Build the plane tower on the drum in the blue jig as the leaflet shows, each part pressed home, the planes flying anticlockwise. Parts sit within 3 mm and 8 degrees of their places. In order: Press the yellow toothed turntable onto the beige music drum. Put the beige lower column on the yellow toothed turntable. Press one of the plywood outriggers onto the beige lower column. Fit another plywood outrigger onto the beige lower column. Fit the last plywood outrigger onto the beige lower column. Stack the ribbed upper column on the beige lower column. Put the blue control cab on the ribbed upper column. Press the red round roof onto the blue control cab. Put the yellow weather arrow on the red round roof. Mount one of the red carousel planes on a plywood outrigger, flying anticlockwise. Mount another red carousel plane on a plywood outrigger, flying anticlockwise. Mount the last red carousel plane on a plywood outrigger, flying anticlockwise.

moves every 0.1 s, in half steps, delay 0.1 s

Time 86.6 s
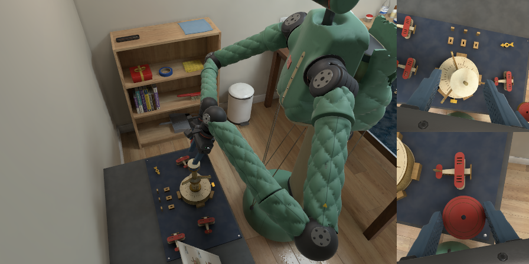C545 R487755486466590471435500576058e518718627 L487713425459591490476499597060e581689330

R502396437500494500500 L524552435500502500496
R500410416500492500500 L525586432500502500500
R499420402500492500500 L524602435500504500495
R501430390500492500500 L522610436
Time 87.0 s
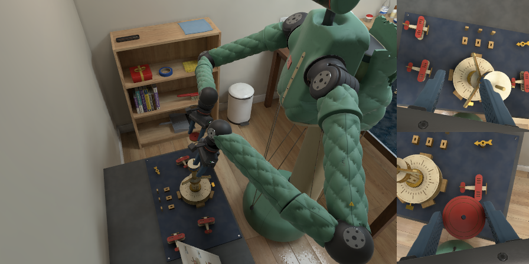C545 R487733473468590470432500574058e507710613 L492722412460591491478500597050e597676323

R500434389498490501500 L522610436500504500495
R500438389499490503500 L523606438
R500438389498490501500 L526606439500504500497
R501448397498492501500 L523596444
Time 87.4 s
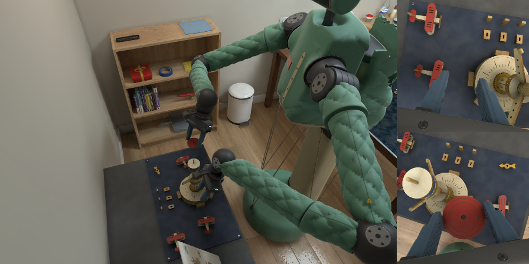C545 R487721450470590468428500569058e498704590 L496745398460591492480500598040e608666320

R503466413498494501500 L519578454500502500500
R503490435498494501500 L514556469
R500510461 L510532481
R501520485 L506512493
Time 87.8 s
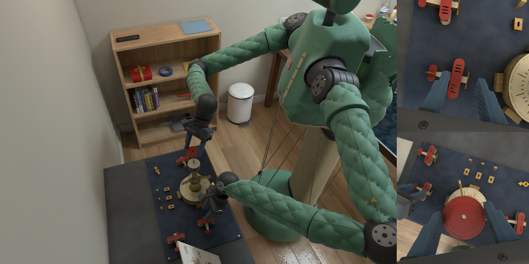C545 R487714431471590466424501565058e495699571 L499763388460591493482499598037e612663319

R503518497
R503510501
hold
hold
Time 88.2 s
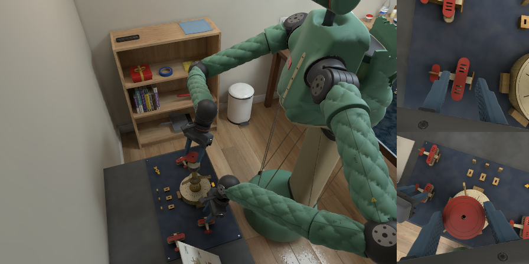C545 R487718428472589465424501565058e496701569 L500765387460591493482500598037e612663319

hold
hold
R503498503
R505502502
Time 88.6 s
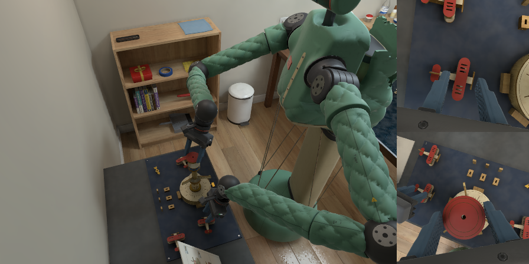C545 R486718428472589465424501565058e496701569 L500765387460591493482500598037e612663319

R505506502
R503508503
R503508503
R503508501
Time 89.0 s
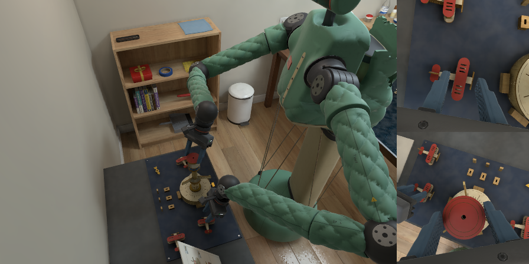C545 R487720428472589465424501565058e496701570 L500765387460591493482500598037e612663319

R503508501
R503510503
R503510503
R503508503
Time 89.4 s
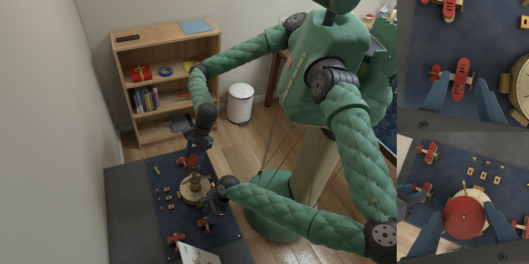C545 R487722428471589465424501565058e497702570 L500765387460591493482500598037e612663319

R501508502
R501508502
R503508501
R503508503
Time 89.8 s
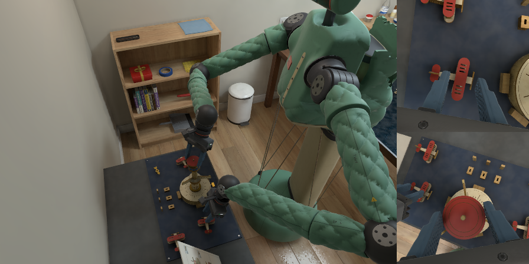C545 R487724428472589465424501565058e497704570 L500765387460591493482500598037e612663319

R503508503
R501508502
R501508502
R501510502
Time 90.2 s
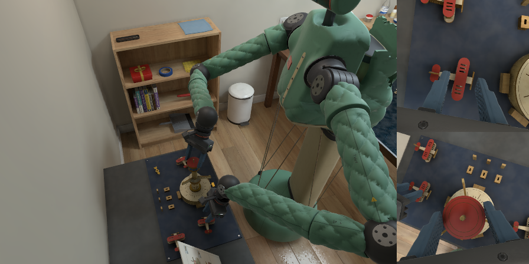C545 R487726428471589465424501565058e498705570 L500765387460591493482500598037e612663319

R503514501
R501518502502500499500
R500522500
R500522500
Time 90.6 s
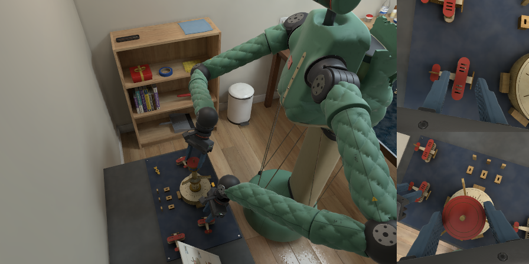C545 R487728428471589465424501565058e498705570 L500765387460591493482500598037e612664319

hold
R501514502
hold
hold
R503504503
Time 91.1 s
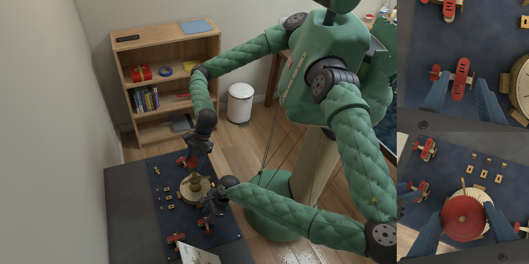C545 R487729428471589465424501565058e498706570 L500765387460591493482500598037e612664319

R503498503
R503496503
hold
hold
hold
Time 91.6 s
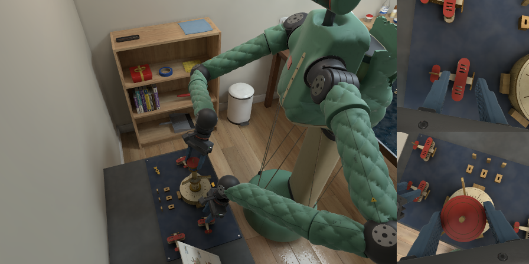C545 R487729428471590466424501565058e498706570 L500765387460591493482500598037e612663319

hold
hold
R503498503
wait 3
R503496503500500500510
R503496501500500500509
hold
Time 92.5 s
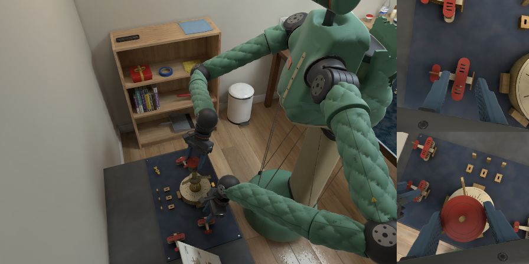C545 R487728428471589466424500565061e498706571 L500765387460591493482500598037e612663319

hold
R503492503
R503482503
R501474502
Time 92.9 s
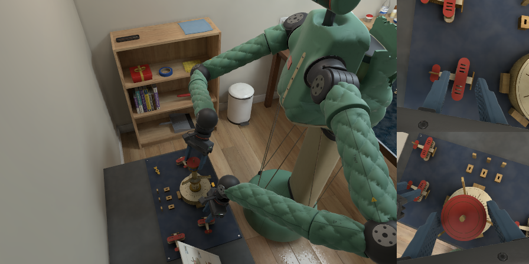C545 R487728428471590466424500565067e498705570 L500765387460591493482500598037e612663319

R499472498
R499478498
hold
R503494501
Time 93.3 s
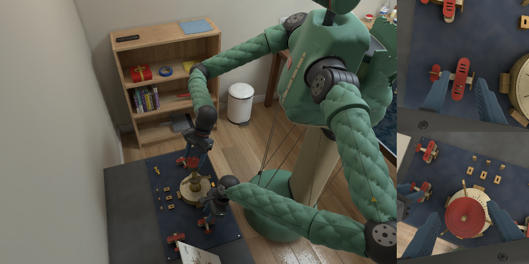C545 R487724428471590466424500565067e497703569 L500765387460591493482500598037e612663319

R503496503500500500460
R503496503500500500460
R503496503500500500460
R503496501500500500466
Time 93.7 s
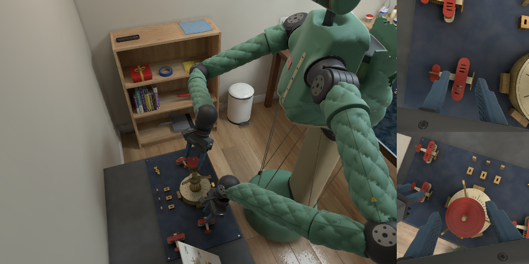C545 R487723428472590466424500565052e497703569 L500765387460591493482500598037e612663319

hold
hold
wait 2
R501500504
R501502504
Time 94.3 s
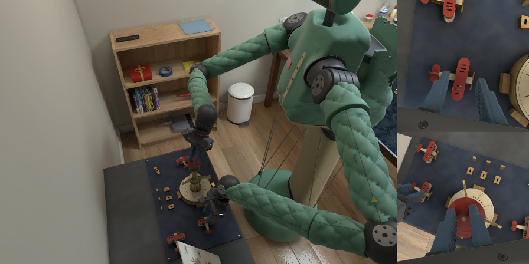C545 R487723428472590466424500565018e497703569 L500765387460591493482500598037e612663319

R503504501
R503504501
R503506501
R501508502
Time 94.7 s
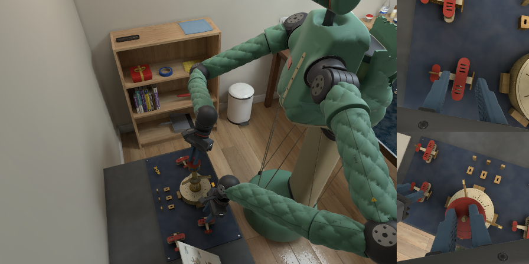C545 R487725428472590466424500565018e497703569 L500765387460591493482500598037e612663319

R501510502
R501514502
R501518502500500500500
R501522502
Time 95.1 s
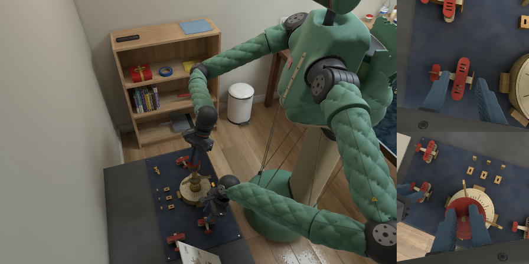C545 R487725428471589466424500565018e497704570 L500765387460591493482500598037e612663319

R501524502
R501498502500500500500
hold
hold
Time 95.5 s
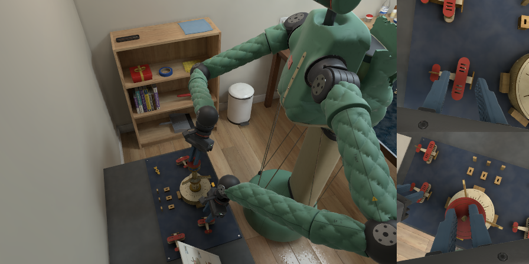C545 R487725428471589465424500565018e497704570 L500765387460591493482500598037e612664319

hold
hold
hold
hold
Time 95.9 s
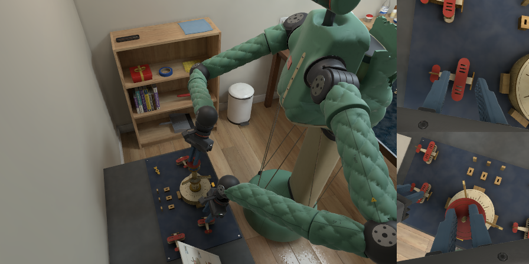C545 R487725428471589465424500565018e497704570 L500765387460591493482500598037e612663319

R501490504502500499500
R501476504
R498452505500496500500
R493436509500492500503
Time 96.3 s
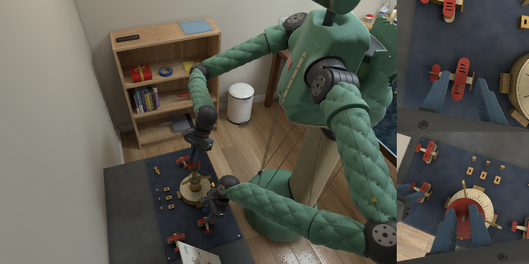C545 R486723428471590466424500565018e497703569 L500765387460591493482500598037e612663319

R476432520500480500500
R458446529498468501503
R440484540498456501500
R431524544498450501500
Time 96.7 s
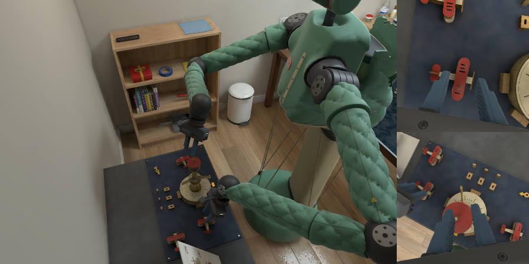C545 R482712431476589462416500554024e494695574 L500765387460591493482500598037e612663319

R430566546498448501500
R435588542498450501504
R436602544498450501500
R439600541498450501500
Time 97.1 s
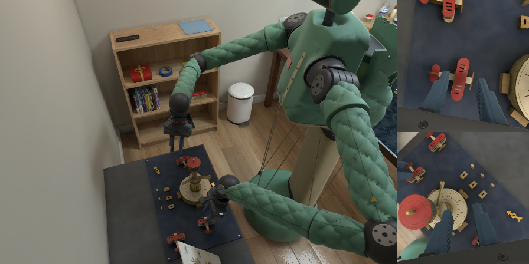C545 R467723440491589455402500521028e495698586 L500765387460591493482500598037e612663319

R436606546498450501500
R439602543498452501504e516536492
R436602546498452501500e514534480
R436604546498452501500e511530468
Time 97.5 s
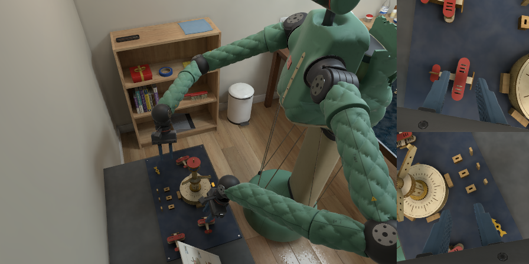C545 R454744448507588454401500486032e498704591 L500765387460591493482500598037e612663319

R441592542498456501500
R455578534498462501500
R466556528499472503500
R481532518501482502500
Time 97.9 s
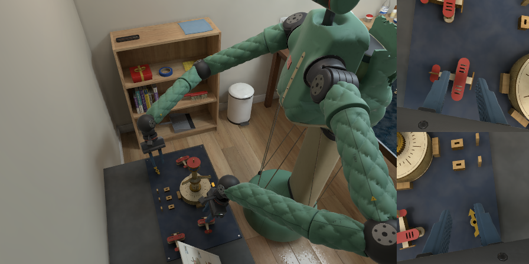C545 R442765456521588457410500456032e500709586 L500765387460591493482500598037e612663319

R493510509
R498500505
hold
R501496502
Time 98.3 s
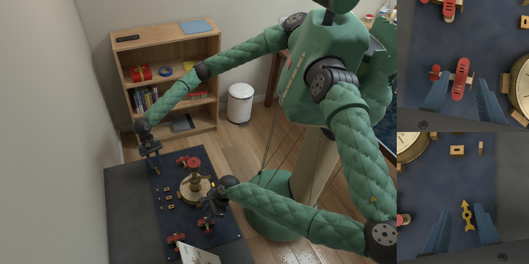C545 R439769458524588459414500449032e500709584 L500765387460591493482500598037e612663319

hold
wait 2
R500496500
hold
hold
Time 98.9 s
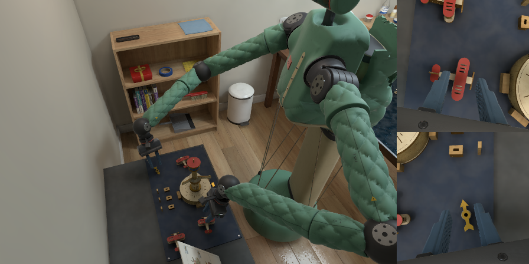C545 R438769458524588459414500449032e500709583 L500765387460591493482500598037e612663319

hold
R503512503
R503530503
R503550503
R503556501
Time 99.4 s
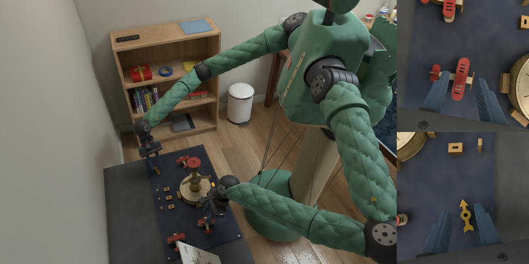C545 R438772458524588459414500449032e501710583 L500765387460591493482500598037e612663319

R503544501
R503522501
R503506501
hold
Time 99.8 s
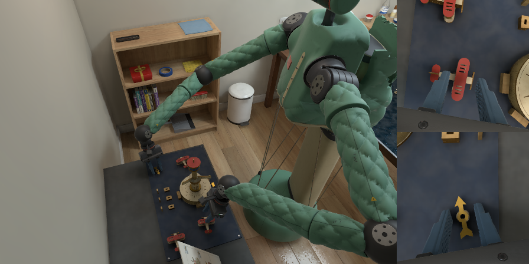C545 R438781458524588459414500449032e502714580 L500765387460591493482500598037e612663319

hold
R501498504500500500468
hold
hold
